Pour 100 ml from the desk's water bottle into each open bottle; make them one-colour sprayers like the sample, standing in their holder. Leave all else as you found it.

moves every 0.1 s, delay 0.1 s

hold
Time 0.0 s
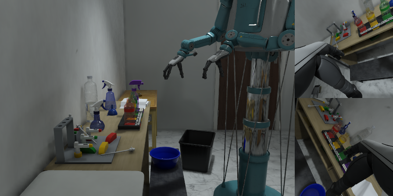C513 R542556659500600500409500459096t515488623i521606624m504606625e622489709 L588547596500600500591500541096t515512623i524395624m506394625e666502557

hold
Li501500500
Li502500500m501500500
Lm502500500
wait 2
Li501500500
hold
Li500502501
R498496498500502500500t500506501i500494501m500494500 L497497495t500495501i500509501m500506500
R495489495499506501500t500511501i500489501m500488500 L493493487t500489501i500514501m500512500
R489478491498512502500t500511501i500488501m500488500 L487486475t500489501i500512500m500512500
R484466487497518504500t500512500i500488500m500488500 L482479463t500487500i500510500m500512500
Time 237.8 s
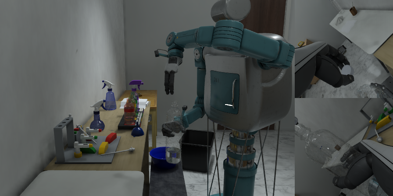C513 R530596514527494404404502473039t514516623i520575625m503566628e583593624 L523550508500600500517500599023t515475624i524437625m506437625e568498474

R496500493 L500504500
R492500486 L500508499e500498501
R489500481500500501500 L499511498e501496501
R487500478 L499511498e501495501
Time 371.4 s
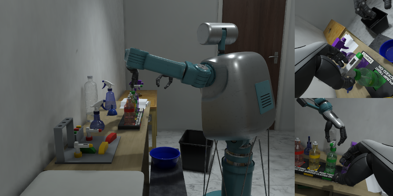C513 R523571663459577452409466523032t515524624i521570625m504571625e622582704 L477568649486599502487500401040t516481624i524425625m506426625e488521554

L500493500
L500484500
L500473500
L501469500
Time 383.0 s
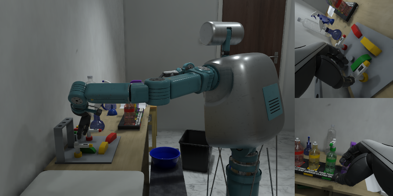C513 R524571663458577452409465524032t515524624i521570625m504571625e630578685 L431594503474597501497500400036t515479624i523428626m506428625e508545478

hold
hold
hold
hold
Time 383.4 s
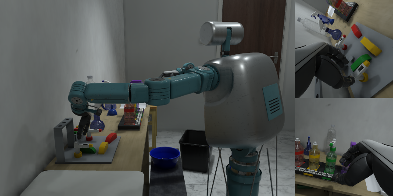C513 R524571663458577452409465524032t515524624i521570625m504571625e630578685 L431594503474597501497500400036t515479624i523428626m506428625e508545478

hold
hold
hold
hold
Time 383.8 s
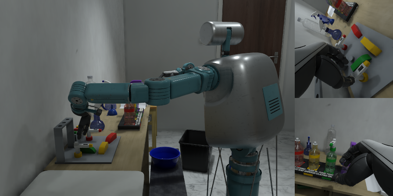C513 R524571663458577452409465524032t515524624i521570625m504571625e630578685 L431594503474597501497500400036t515479624i523428626m506428625e508545478

hold
hold
hold
hold
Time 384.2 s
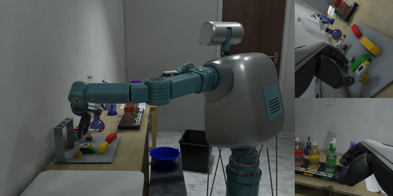C513 R524571663458577452409465524032t515524624i521570625m504571625e630578685 L431594503474597501497500400036t515479624i523428626m506428625e508545478

hold
hold
hold
hold
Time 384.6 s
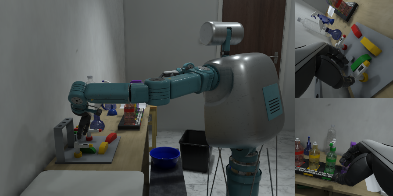C513 R524571663458577452409465524032t515524624i521570625m504571625e630578685 L431594503474597501497500400036t515479624i523428626m506428625e508545478

hold
hold
hold
hold
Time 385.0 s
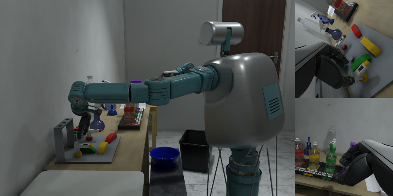C513 R524571663458577452409465524032t515524624i521570625m504571625e630578685 L431594503474597501497500400036t515479624i523428626m506428625e508545478

hold
hold
hold
hold
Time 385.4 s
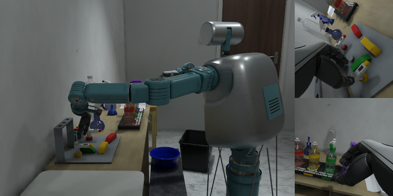C513 R524571663458577452409465524032t515524624i521570625m504571625e630578685 L431594503474597501497500400036t515479624i523428626m506428625e508545478

hold
hold
hold
L497506500
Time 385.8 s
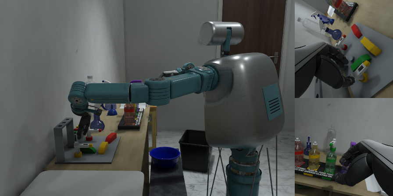C513 R524571663458577452409465524032t515524624i521570625m504571625e630578685 L431594503474597501497500400036t515479624i523428626m506428625e508545478

L495513501499499501500
L494517501
L494518501
L495516501
